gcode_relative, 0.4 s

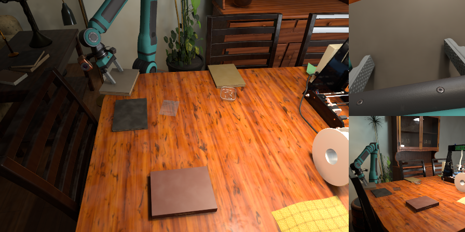R 372 -139 37, 12 41 -90, 97 -26 1, 110. Camera 1381 57 680, -71 8 -69, 11 99 0

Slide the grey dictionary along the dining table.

G91 G1 X-1.2 Y-1.2 Z-0.3 A0.0 B0.0 C0.0 S110.0
